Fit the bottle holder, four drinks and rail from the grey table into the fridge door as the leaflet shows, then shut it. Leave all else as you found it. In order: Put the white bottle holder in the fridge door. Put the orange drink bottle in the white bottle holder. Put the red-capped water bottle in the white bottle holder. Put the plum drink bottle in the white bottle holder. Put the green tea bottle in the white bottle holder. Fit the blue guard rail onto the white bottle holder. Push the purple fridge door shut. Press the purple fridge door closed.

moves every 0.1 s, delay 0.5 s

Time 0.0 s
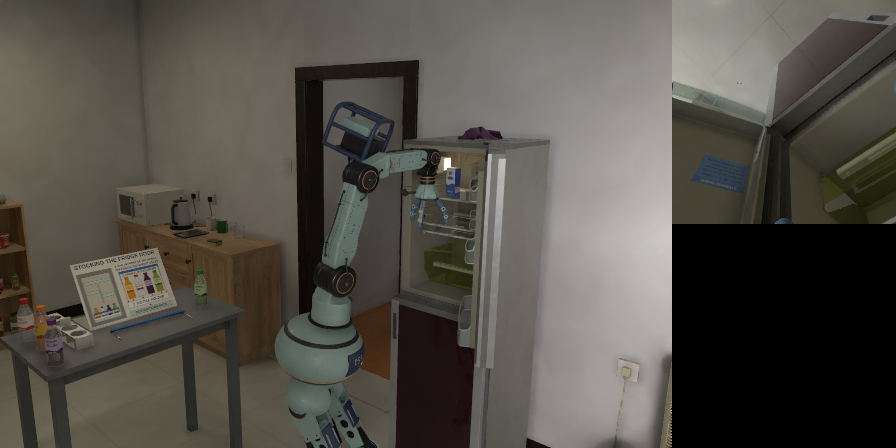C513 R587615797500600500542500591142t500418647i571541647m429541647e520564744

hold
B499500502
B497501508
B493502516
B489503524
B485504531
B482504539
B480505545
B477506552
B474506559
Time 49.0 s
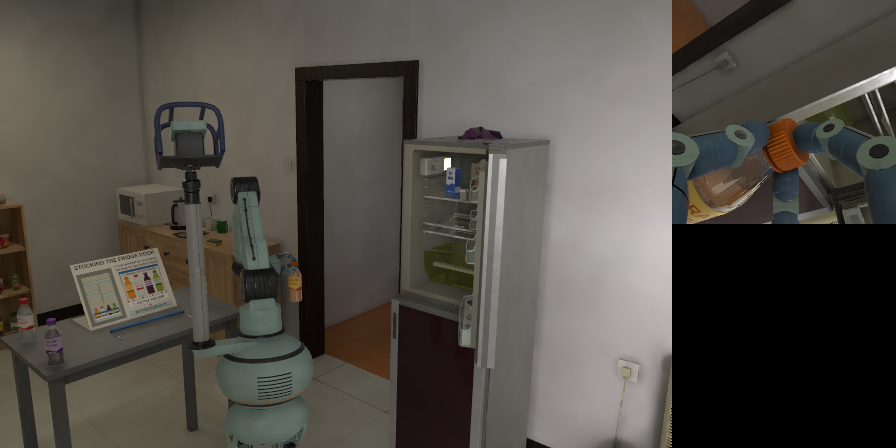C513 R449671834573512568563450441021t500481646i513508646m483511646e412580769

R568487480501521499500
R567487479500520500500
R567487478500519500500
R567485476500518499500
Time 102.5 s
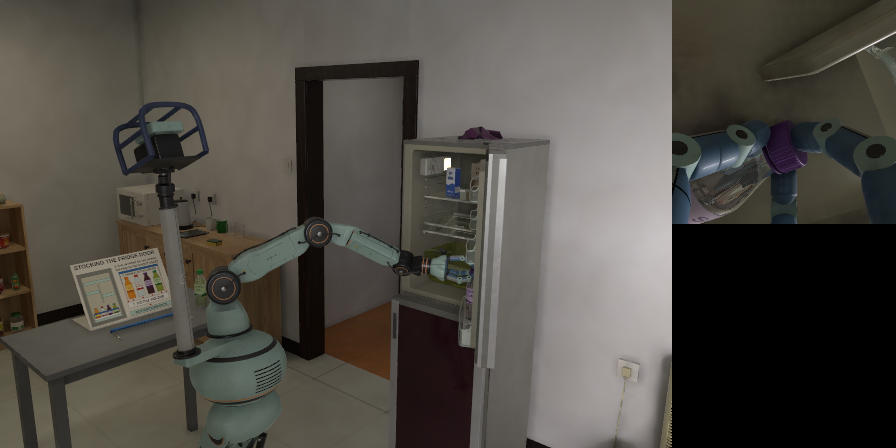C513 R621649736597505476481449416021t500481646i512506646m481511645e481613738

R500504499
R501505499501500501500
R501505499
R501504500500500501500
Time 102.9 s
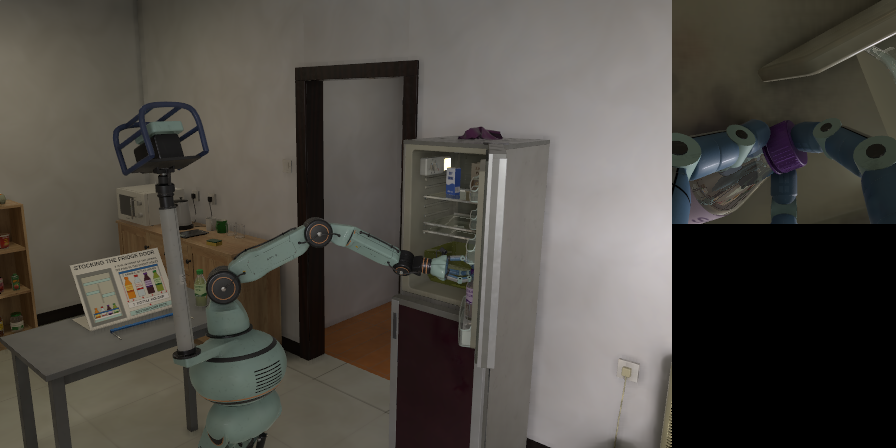C513 R621649736597505476481449416021t500481646i512506646m481511645e481613738

R501504500500500501500
R501504500500500501500
R501505499500500501500
R501505499501500501500
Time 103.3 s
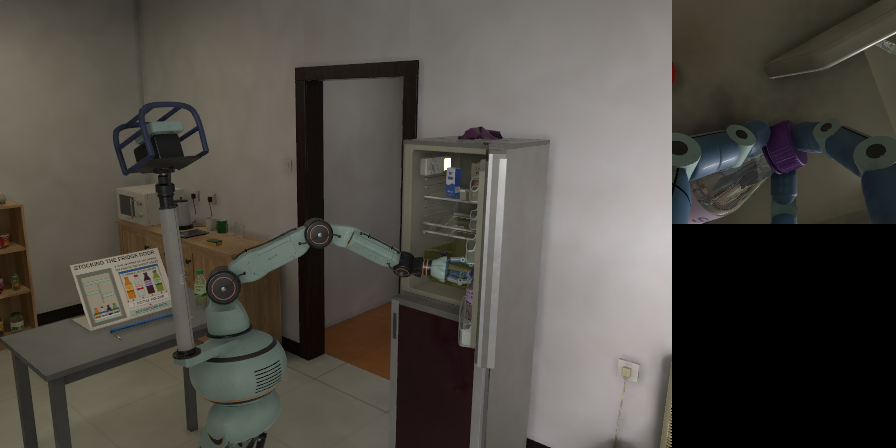C513 R621650736597506476482449416021t500481646i512506646m481511645e481613738

R501505500
R501504500
R500504500
R499505500
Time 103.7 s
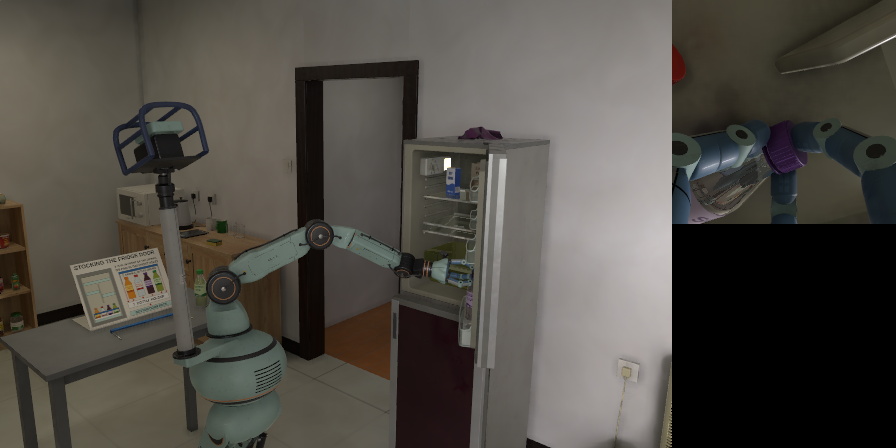C513 R622653736597508476483449416021t500481646i512506646m481511645e482615738

R499505500
R500505500
R500505500
R500505500
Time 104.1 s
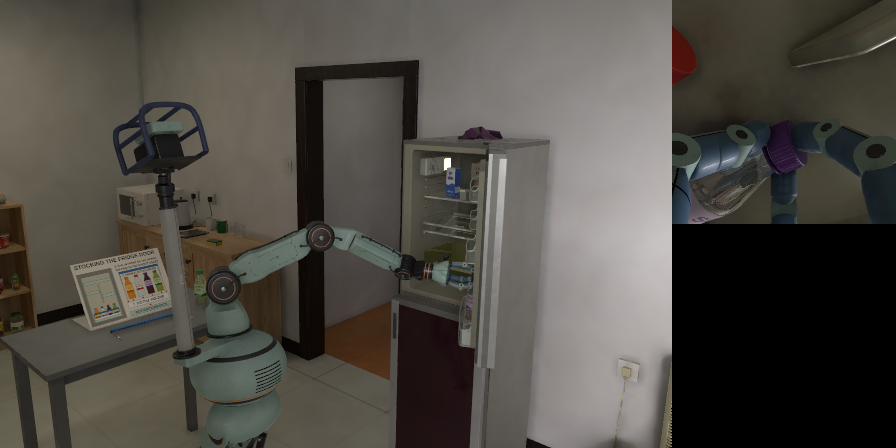C513 R623655736597509476483450415021t500481646i512506646m481511645e483616737

R500505500
R500505500
R499505500
R499505500
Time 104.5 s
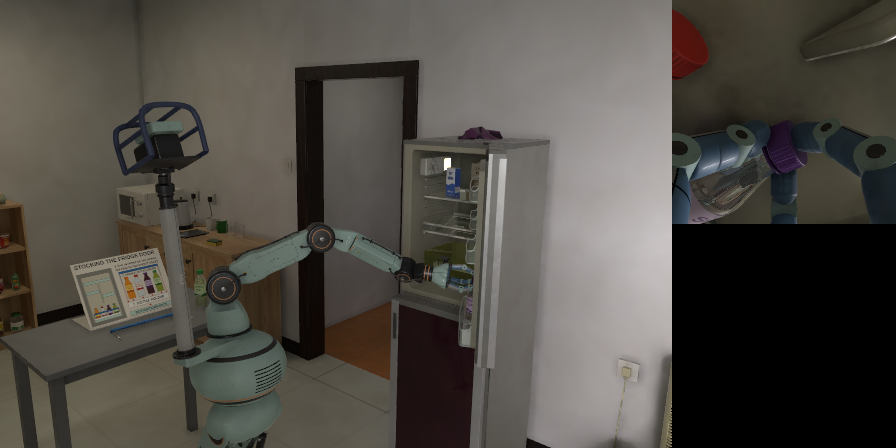C513 R623658735597509476483450415021t500481646i512506646m481511645e483617738

R499505500
R500504500
R500505500t501522488m522486487
R500499500
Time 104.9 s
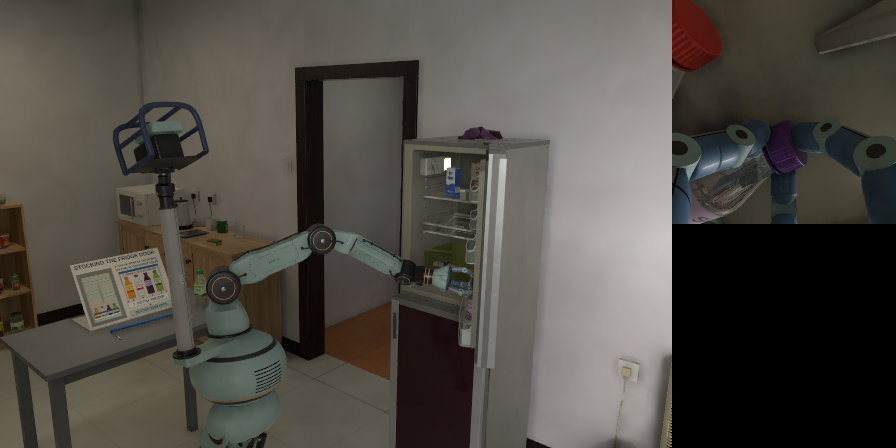C513 R623660735597509476483450415021t500481646i512506646m481511645e484619738

hold
hold
hold
hold
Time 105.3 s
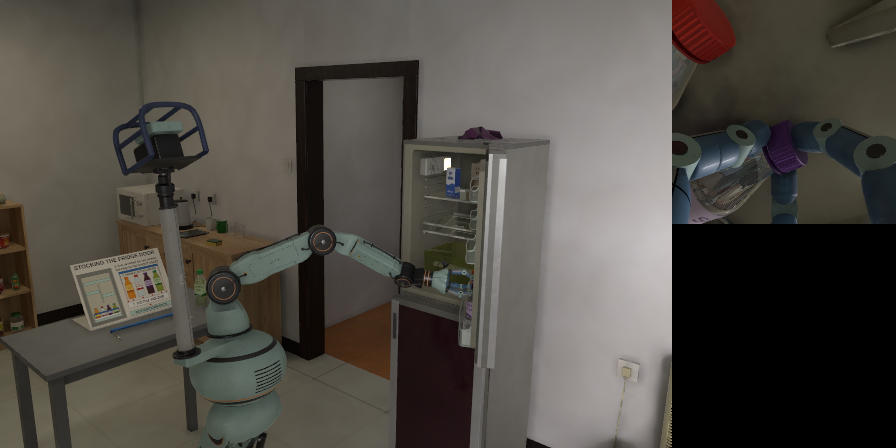C513 R623662736597508476483450415021t500481646i513506646m481511645e484620738

hold
Rt500512495i488491493m512492495
Rt500499500i499500500m501500500
Rt500498500i502501500m498501500
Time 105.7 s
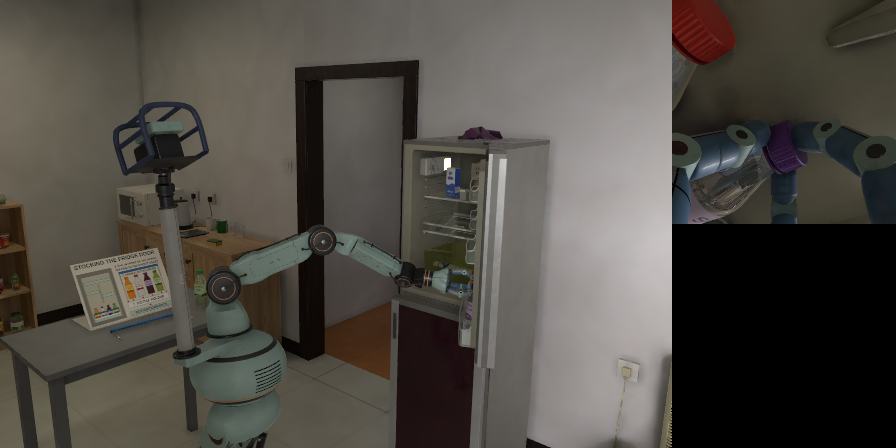C513 R623662736597509476483450415021t500481646i513506646m481511645e484620738

Rt500496500i503502500m497502500
Rt500493500i511507500m493504500
Rt500492499i512507500m491505500
Rt500493499i509506500m496503500
Rt500497500i504503500m501500501
R496500501t500500501
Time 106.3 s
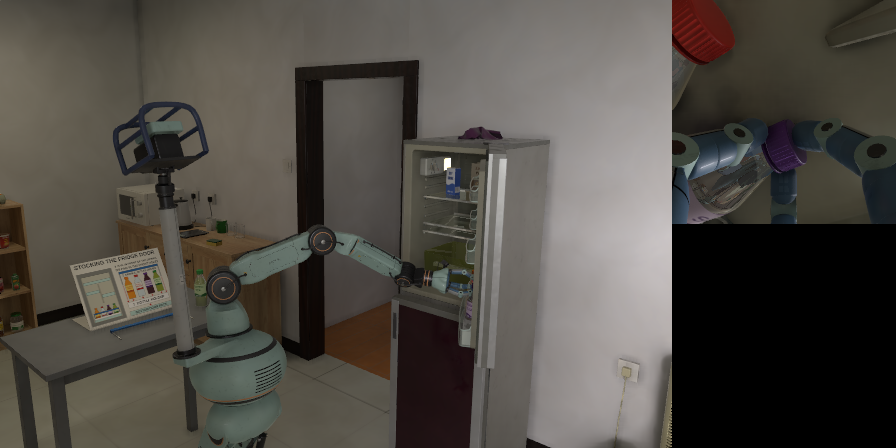C513 R623662736597509476483450415024t500479647i514507647m479512646e484620738

R490499502
R482497505m501499500
R475495507t500501500
R470493508
